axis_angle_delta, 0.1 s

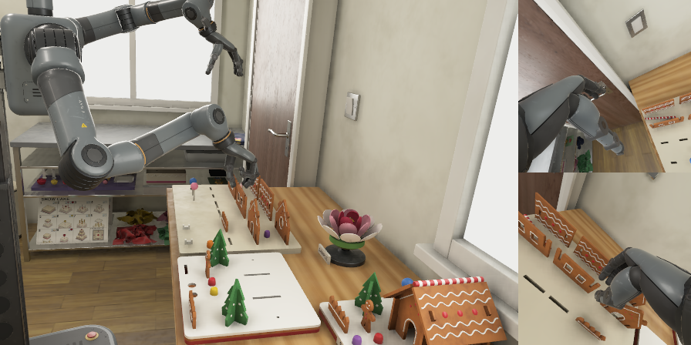R 537 -279 131, 1 2 -100, 100 -9 1, 21, tips 17 28 123, 25 65 124, 6 65 124, -13 40 67. L 606 36 428, 0 0 -100, -100 0 0, 96, tips 17 13 122, 29 -106 123, 6 -107 125, -18 -107 121. Base. Camera 28 -1312 513, 46 84 -29, 88 -46 8

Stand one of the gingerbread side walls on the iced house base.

right position: 2.4 3.8 -0.6; rotation: -0.07 0.03 -1.00 6.5; gripper: 2.0; thumb: 0.0 -0.1 0.0; index: 0.0 0.0 0.0; middle: 0.0 0.0 0.0; ring: 0.0 0.0 0.0
left position: 0.0 0.0 0.0; rotation: -0.87 0.44 -0.23 0.1
base: 0.0 0.0 0.0
